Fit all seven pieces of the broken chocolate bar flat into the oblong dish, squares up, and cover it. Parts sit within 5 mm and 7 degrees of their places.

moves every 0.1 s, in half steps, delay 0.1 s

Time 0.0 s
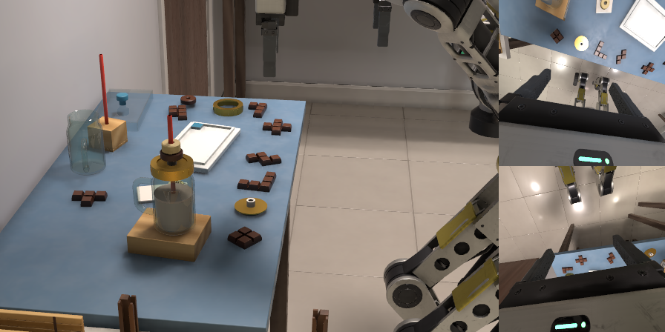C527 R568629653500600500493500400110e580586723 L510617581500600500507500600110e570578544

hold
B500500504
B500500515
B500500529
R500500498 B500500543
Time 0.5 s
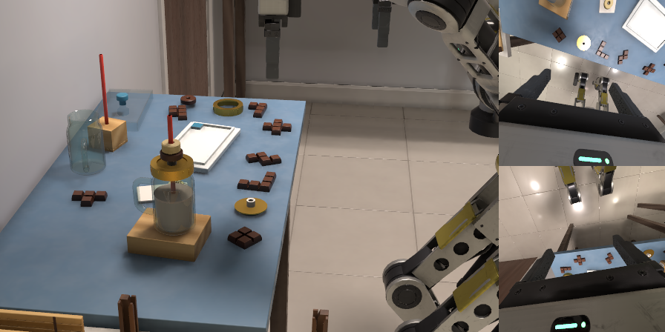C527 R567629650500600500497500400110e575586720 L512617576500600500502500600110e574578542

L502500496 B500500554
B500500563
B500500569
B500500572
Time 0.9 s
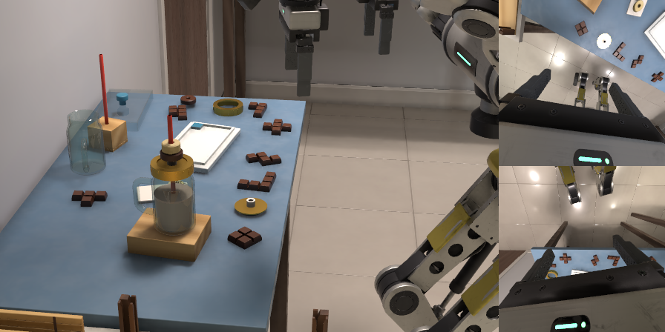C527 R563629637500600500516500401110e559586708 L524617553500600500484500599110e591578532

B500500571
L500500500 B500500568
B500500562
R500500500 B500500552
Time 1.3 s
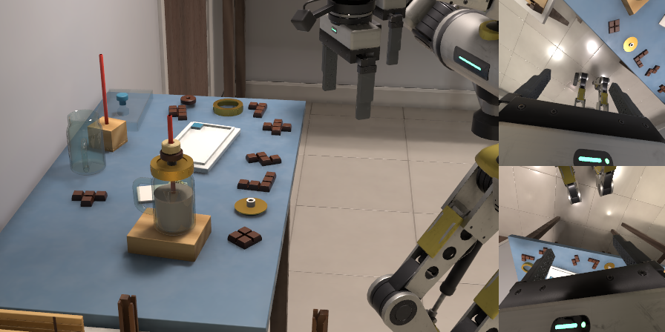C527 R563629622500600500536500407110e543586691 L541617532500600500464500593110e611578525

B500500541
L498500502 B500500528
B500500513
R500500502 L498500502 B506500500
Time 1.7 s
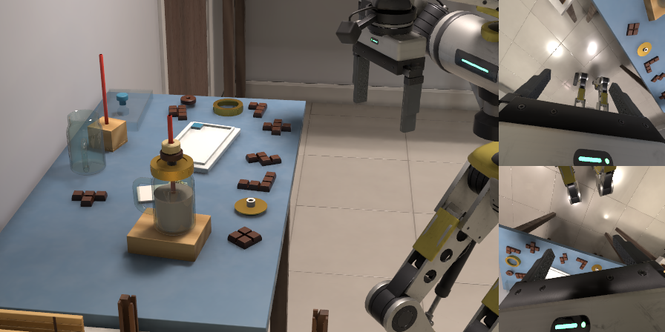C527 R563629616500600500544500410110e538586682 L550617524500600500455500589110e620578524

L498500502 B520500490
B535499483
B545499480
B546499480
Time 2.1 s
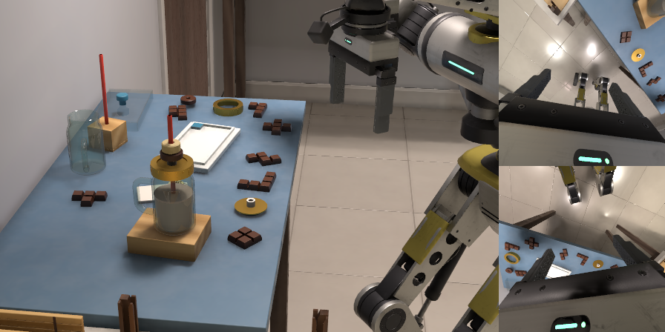C527 R551629613500600500540500409110e528586681 L533617523500600500459500591110e604578519

B538500483
B522500490
hold
hold
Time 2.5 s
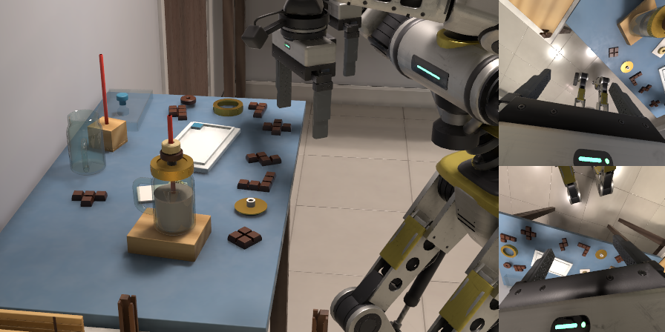C527 R540629611501600500537500407110e520586680 L519618521500600500462500593110e590578515

hold
hold
hold
hold
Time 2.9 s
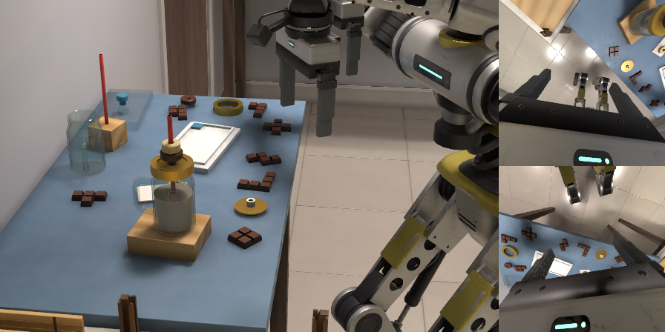C527 R541629612500600500537500407110e521586680 L520617522500600500462500593110e591578515

R493486488500506500460 L511488491
R482474473500512500460 L526480478
R464472451500520500460 L551482458e542510465
R449478430500524500487 L570490443
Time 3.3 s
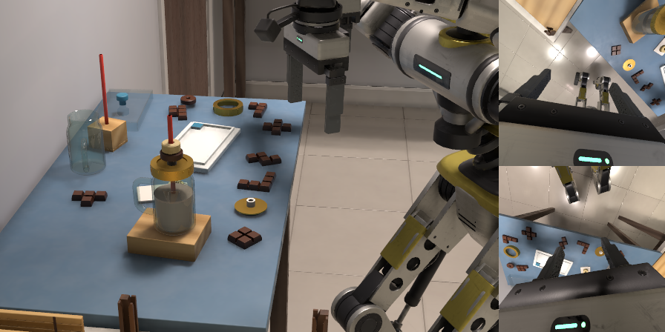C527 R537624606500600500529500404057e521584675 L526614517500600500462500593110e596579511

R442486416500528502500 L577498434
R440492416500528502500e502490426 L575506436
R440496416500528500500e506494423 L557516454
R440500416498528500500 L536522473
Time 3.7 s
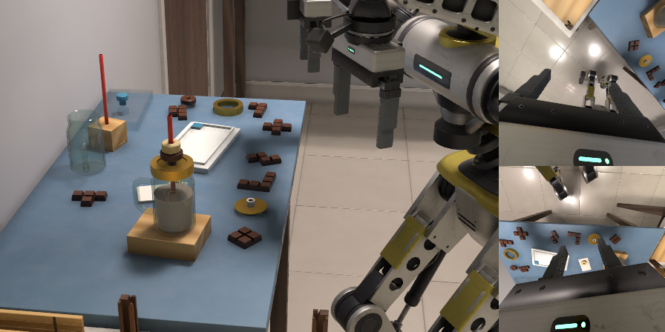C527 R524622588500600501508501400056e521582658 L542615504499600500462500593110e610584502

R438504416498528502500 L515514487e513518485
R438508416498528502500 L504504496
R440516418500528500500
R442526420500528500500
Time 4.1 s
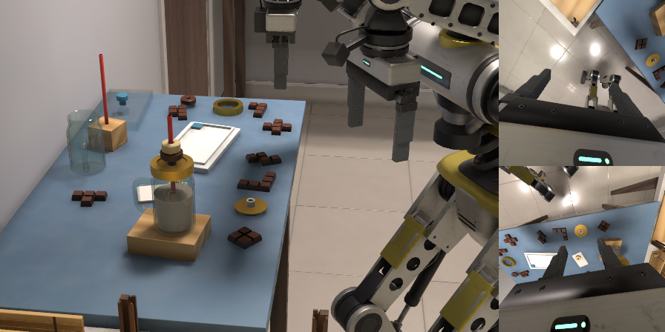C527 R510624570501600501487501401056e523586638 L544617502500600500462500593110e612586500

R446542424498528502500
R451558431498528502500
R462576447498528502500
R473590462500528502500
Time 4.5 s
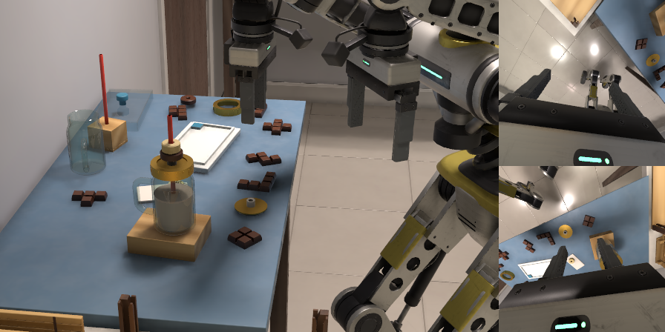C527 R500636555500600500466501406056e527597620 L544617502500600500462500593110e612586500

R482598477500528500500
R491602489498528500500
R496602496498530502500
R500602500498528500500e477528512
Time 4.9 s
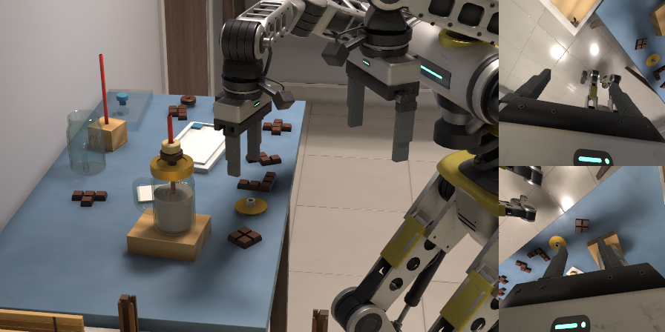C527 R498658552500600500446500416056e522606620 L544617502500600500462500593110e612586500

R500602500500528500500
R500598500500528500500
R500578500500522500500
R500552500500514500500
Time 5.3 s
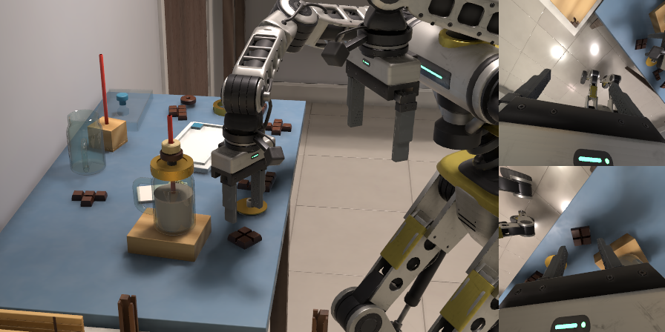C527 R498679552500600500431500428056e519614620 L544617502500600500462500593110e612586500

R500526500
hold
hold
hold
hold
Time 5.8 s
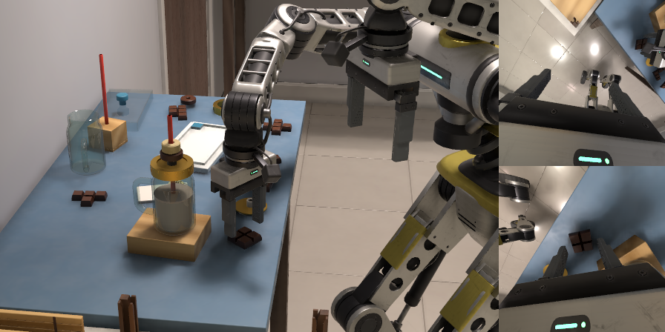C527 R498682552500600500429500430056e519615620 L544617502500600500462500593110e612586500

R500510500
R500522500500502500500
R502526500
R502522500
R500514500
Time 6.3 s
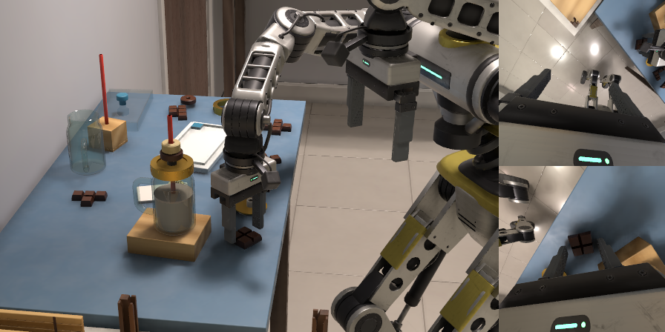C527 R498686552500600500428500430056e519618620 L544617502500600500462500593110e612586500

R500508500
R500504500
hold
hold
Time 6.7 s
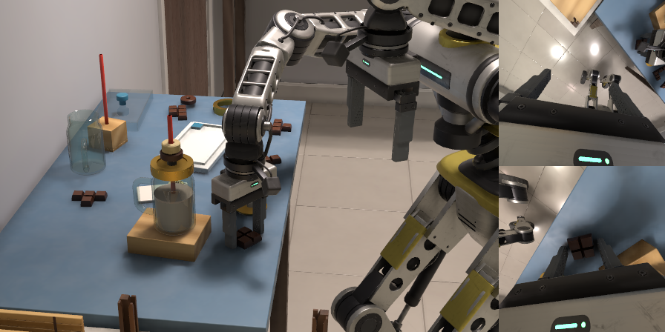C527 R498688552500600500428500430056e519618620 L544617502500600500462500593110e612586500

R500500500500500500483
hold
hold
hold
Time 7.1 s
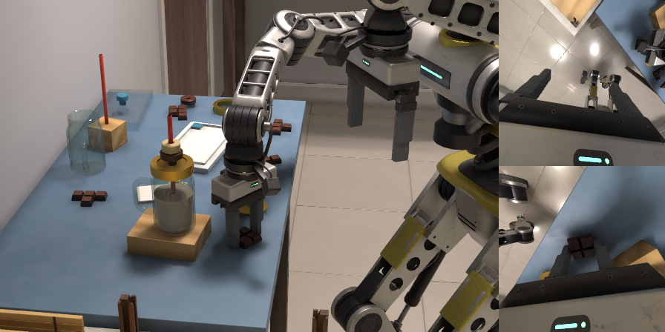C527 R498688552500600500428500430042e519618620 L544617502500600500462500593110e612586500

R498496502
R498480504
R499462512498504500500
R495448542498514500500
R490440575500524498500
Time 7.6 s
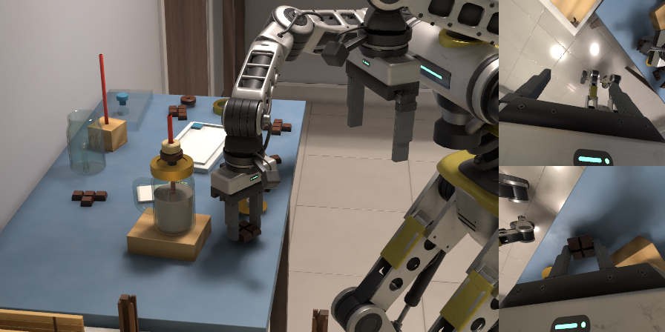C527 R498682554500600500426499432043e516612625 L544617502500600500462500593110e612586500

R487438591500530498500
R487440593502530500500e485442591
R487446597502530500500e495444591
R487452599502530498500
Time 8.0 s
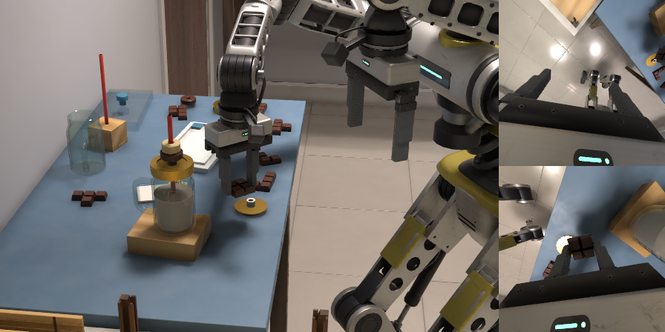C527 R495669574499600499414499450043e512600646 L544617502500600500462500593110e612586500

R486458603500530498500
R486466605500530500500
R486478607502530500500
R484490607502530498500e513490593
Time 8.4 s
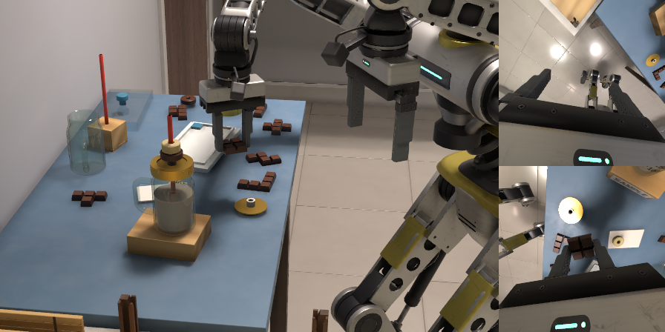C527 R492661597499600499404499471043e513594668 L544617502500600500462500593110e612586500

R484504609502530498500e517498593
R484514609502530500500e519508593
R486522605500530500500e517528593
R486530603500530500500e517542591
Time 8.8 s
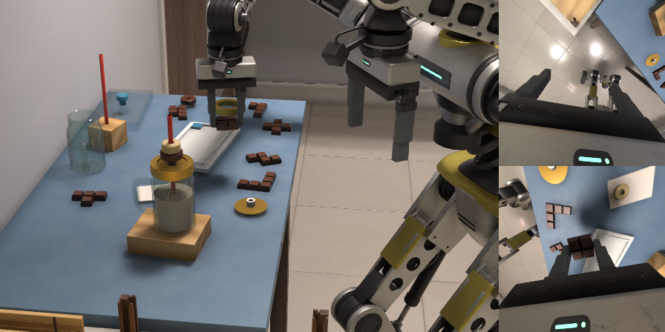C527 R489662621500600499400500493043e517597689 L544617502500600500462500593110e612586500

R486540603502530500500e519554587
R485544601502530500500e524558580
R485546597500530500500e530562576
R487548593500528500500e533558568
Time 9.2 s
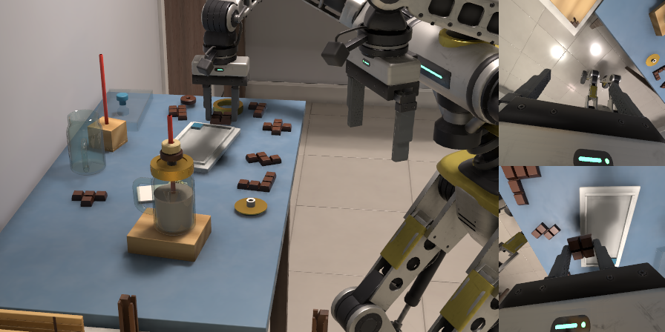C527 R486671643500600499401500517043e523609708 L544617502500600500462500593110e612586500

R490538575502522500500e528542548
R492526551502516500500e518524527
R496514524
R498504506
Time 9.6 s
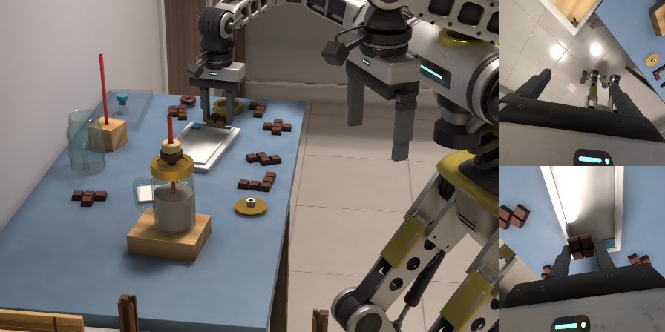C527 R484679658500600500405500531043e527616715 L544617502500600500462500593110e612586500

hold
hold
R500508500
R502514500
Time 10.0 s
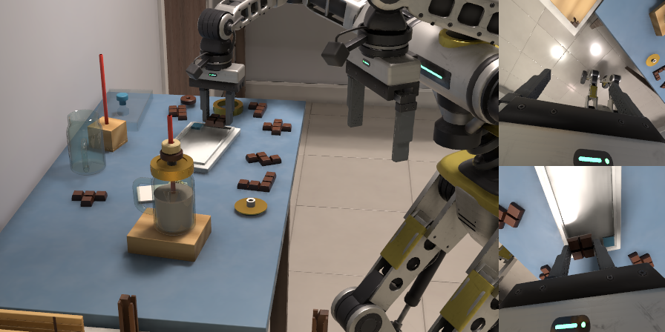C527 R483679658500600500405500531043e527616715 L544617502500600500462500593110e612586500

R502516500
R500514500
R500512500e498510500
R500510500e500514504
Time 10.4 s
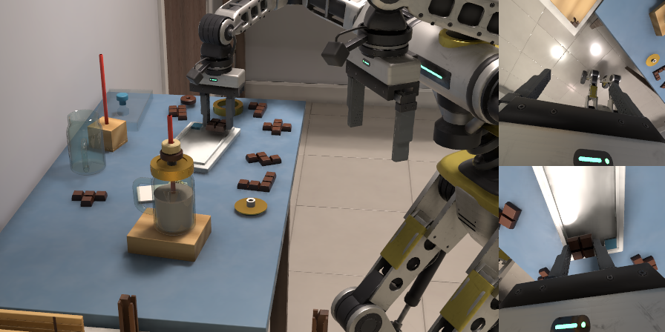C527 R484682658500600500405500531043e527617715 L544617502500600500462500593110e612586500

R500506500
R500504500
hold
hold
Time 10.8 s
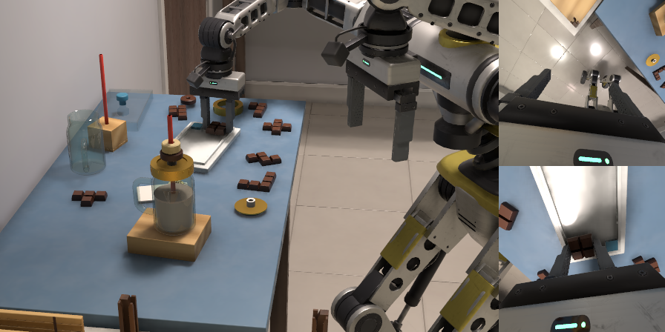C527 R484684658500600500405500531043e527619715 L544617502500600500462500593110e612586500

hold
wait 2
R500500500500500500513
hold
hold
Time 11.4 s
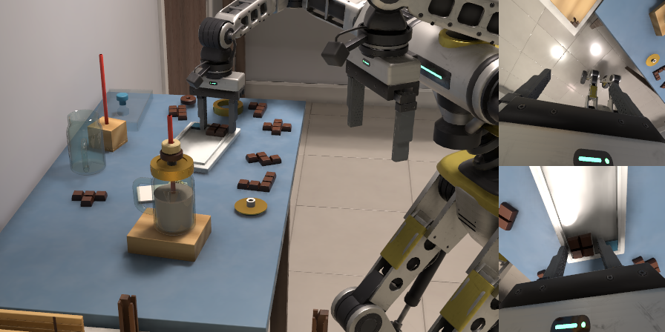C527 R484684658500600500405500531056e527619715 L544617502500600500462500593110e612586500

hold
R500488498500502500500
R502470498500506500500
R510458477500524500500
R528458444500548500500
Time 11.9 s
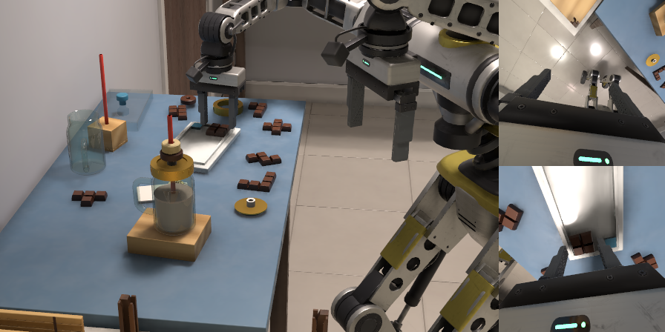C527 R485678656500600500408500539056e526617714 L544617502500600500462500593110e612586500

R540470417500564500500
R545486406500570500500e466466448
R547498404500572498500e463464437
R545500402500572498500e462466427
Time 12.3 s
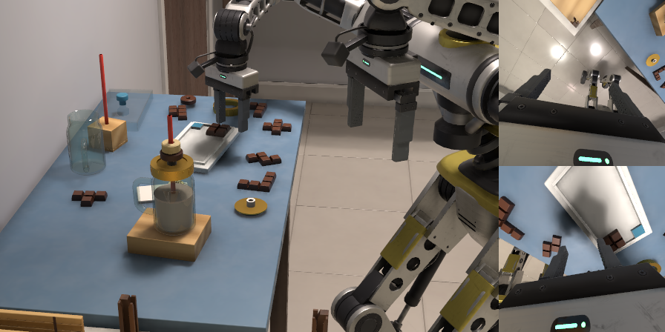C527 R494674636500600500439500579056e519610703 L544617502500600500462500593110e612586500

R545500402498570500500e466468422
R547500404498570500500e472470418
R547508406500572500500e475472412
R545520406500572500500
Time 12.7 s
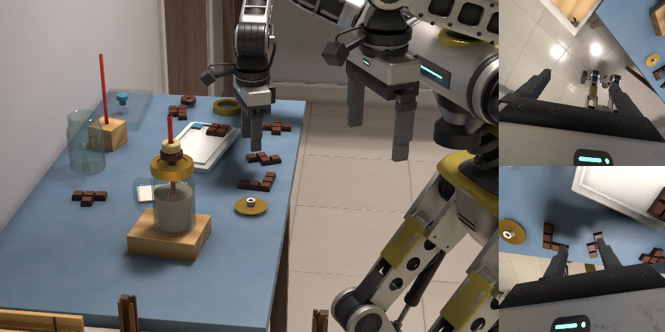C527 R504675615500600501487499599056e512603684 L544617502500600500462500593110e612586500

R535530425498562500500
R521538456498546498500
R509532483498528498500
R502516496500512500500
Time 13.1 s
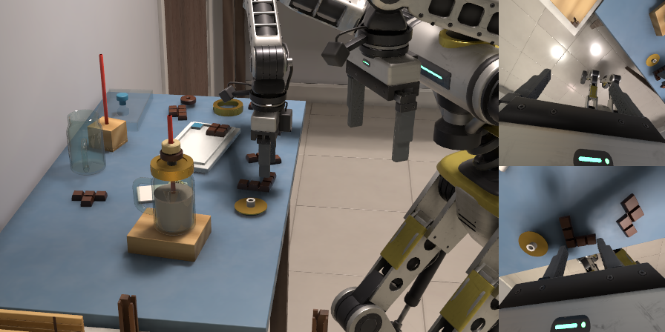C527 R510682604500600500523500597056e509603672 L544617502500600500462500593110e612586500

hold
hold
hold
R500500500498500500522
R500502500
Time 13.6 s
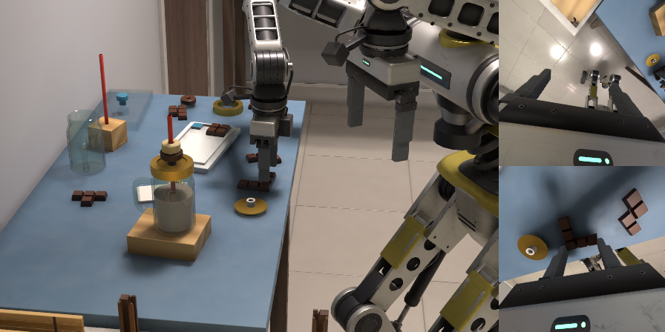C527 R509682604500600500524500597059e509603672 L544617502500600500462500593110e612586500

R500512500
R500520500
R500522500
R500520500
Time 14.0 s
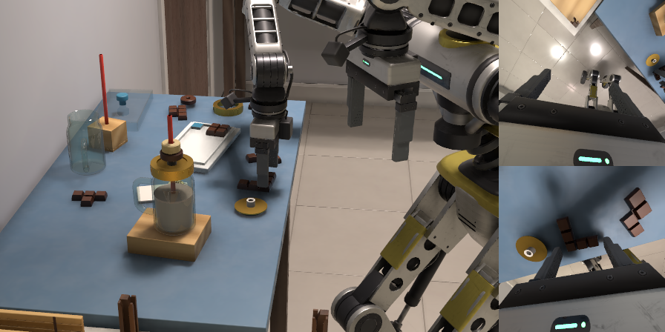C527 R509685604500600500524500597078e509605671 L544617502500600500462500593110e612586500

R500514500
R500508500
hold
hold
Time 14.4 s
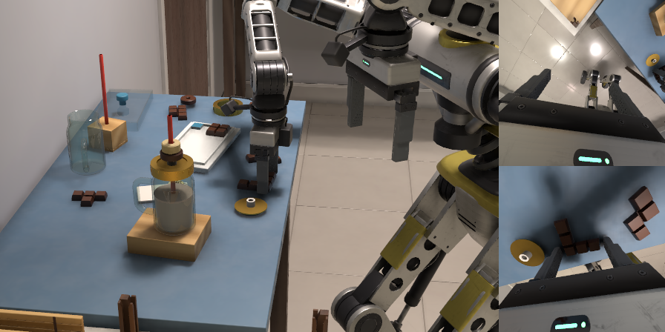C527 R509688604500600500524500597078e508606671 L544617502500600500462500593110e612586500

hold
R500500500500500500484
hold
hold
hold
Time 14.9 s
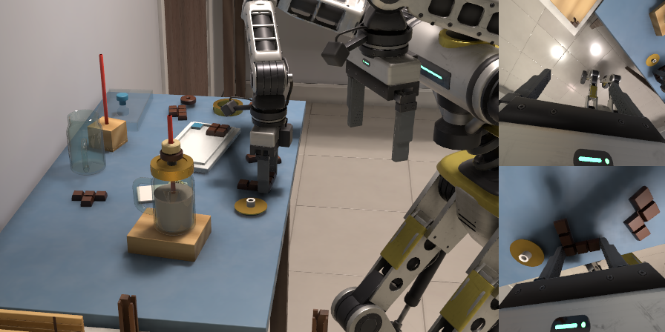C527 R509688604500600500524500597064e508606671 L544617502500600500462500593110e612586500

R500490500500498500500
R500470500500496500500
R493450513500480500500
R478434534500454500500
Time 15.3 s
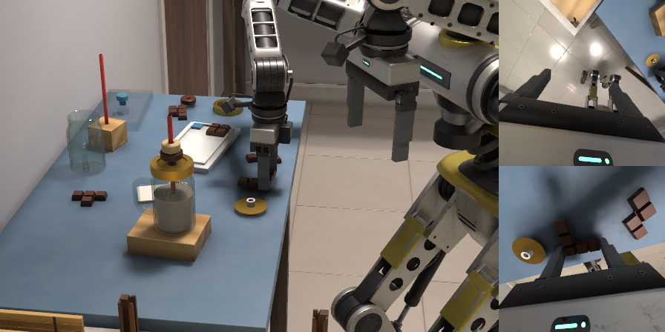C527 R509683604500600500521500598064e509604673 L544617502500600500462500593110e612586500

R462440557500436500500
R449464574500430500500e520504575
R444486584502428500500
R442496589502428500500
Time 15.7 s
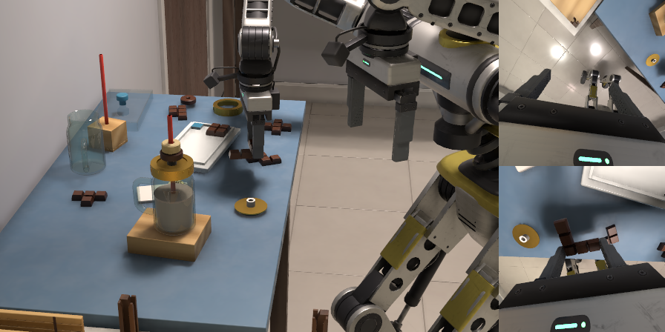C527 R500673617500600499474501597064e514605689 L544617502500600500462500593110e612586500

R442502589500428500500
R442502587500428502500
R442504587500428502500
R444510586502428500500
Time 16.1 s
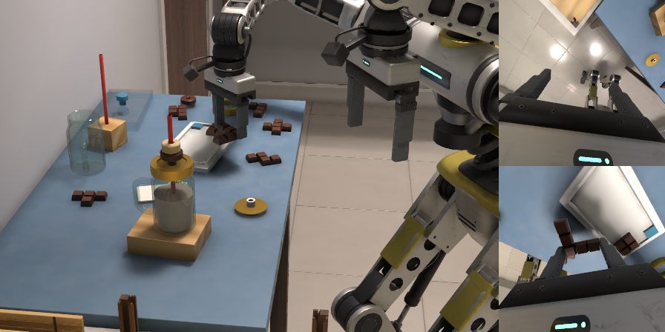C527 R488673637500600500428500569064e519612704 L544617502500600500462500593110e612586500

R453518572502438500500e518518533
R469526546500454502500e511512519
R484524523500470502500
hold
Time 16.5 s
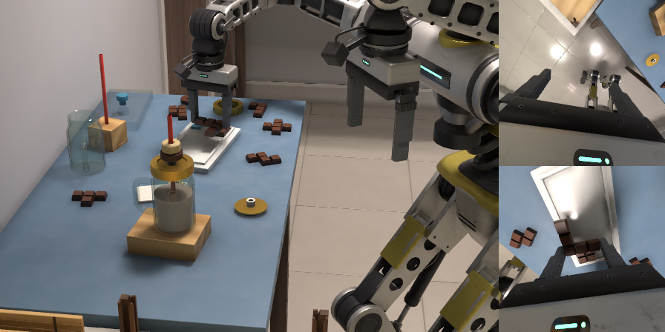C527 R479678650500600500406500535064e521616709 L544617502500600500462500593110e612586500

R498502500
hold
hold
R500508498
R500516498
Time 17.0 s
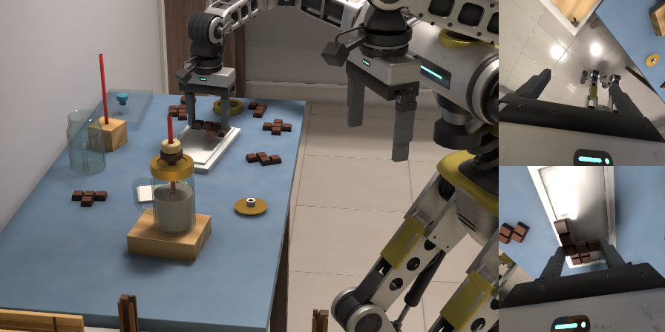C527 R479679651500600500405500532064e521616708 L544617502500600500462500593110e612586500

R500518500
R500514500
R500512500
R502510500
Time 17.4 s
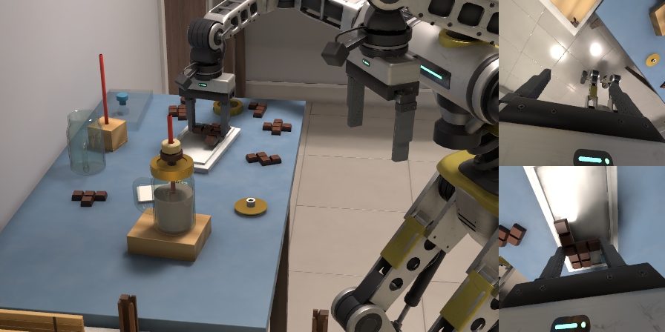C527 R479682651500600500405500532064e521617708 L544617502500600500462500593110e612586500

R502506500
R500502500
hold
hold
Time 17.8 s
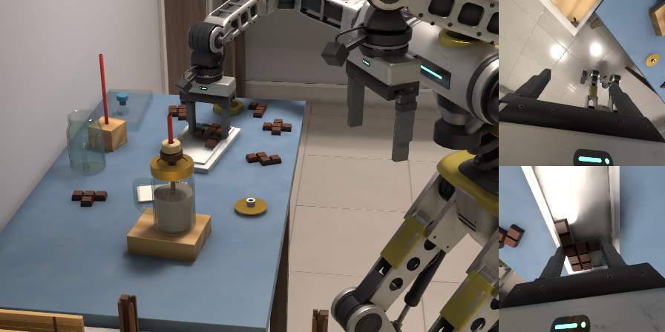C527 R479683651500600500405500532064e521617708 L544617502500600500462500593110e612586500

R500500500
hold
R500500500500500500506
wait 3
R500498500
R502480502
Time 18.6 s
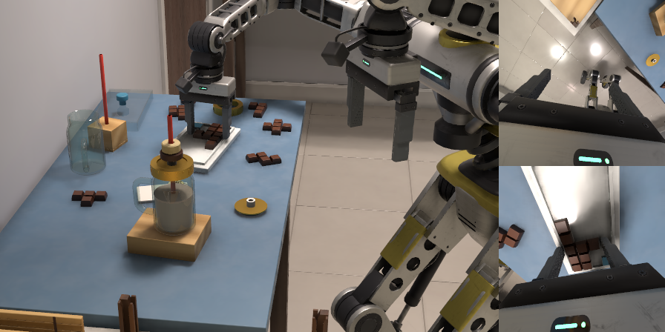C527 R479683651500600500405500532070e521617708 L544617502500600500462500593110e612586500

R507462508
R525460536500498500500
R545468569500494500500
R559482586500494500500
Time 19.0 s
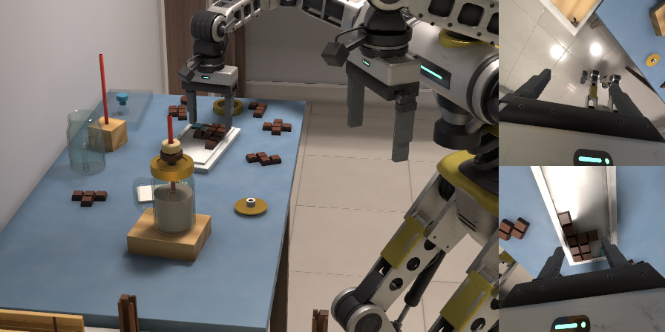C527 R483676656500600500405500531070e528618716 L544617502500600500462500593110e612586500

R561494588500494500500
R561500588500494500500
R561504590502494500500
R561512588502494498500
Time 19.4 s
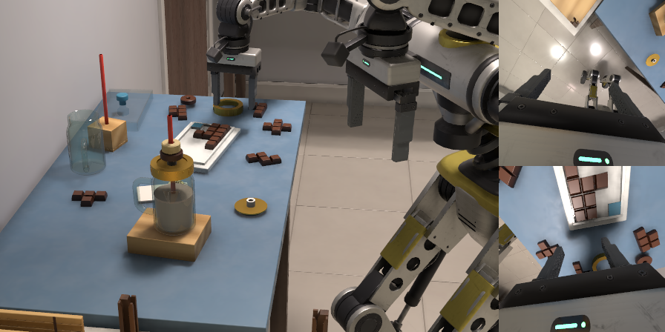C527 R496675675499600499404499526070e547630730 L544617502500600500462500593110e612586500

R556522582502496498500e593568531
R538532557502496500500
R520538529500496500500
R509526511
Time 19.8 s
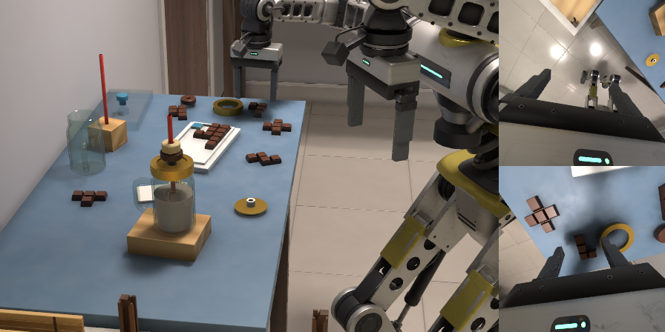C527 R506680690499600500403499523070e562641734 L544617502500600500462500593110e612586500

R502508504
hold
hold
R500510500500502500464
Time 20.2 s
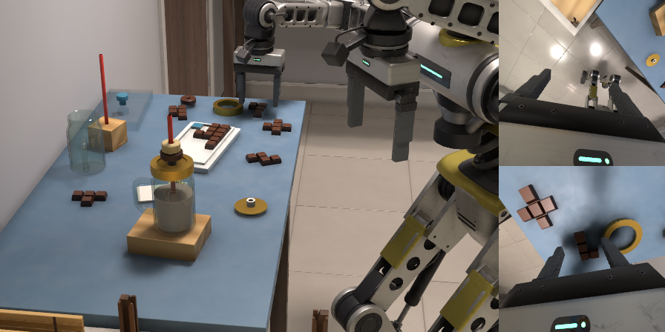C527 R507682691500600500403500522070e563641735 L544617502500600500462500593110e612586500

R502522502
R502524502
R500520500
R500514500
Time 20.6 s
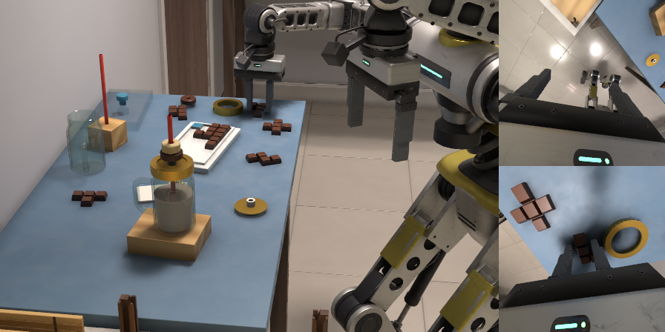C527 R507687691500600500403500523034e564641735 L544617502500600500462500593110e612586500

R500508500
R500504500
hold
hold
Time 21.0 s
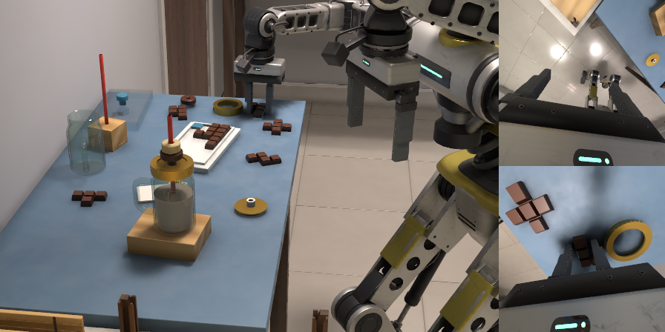C527 R507688691500600500403500523034e564641735 L544617502500600500462500593110e612586500

R500500500500500498483
hold
hold
hold
R500496500
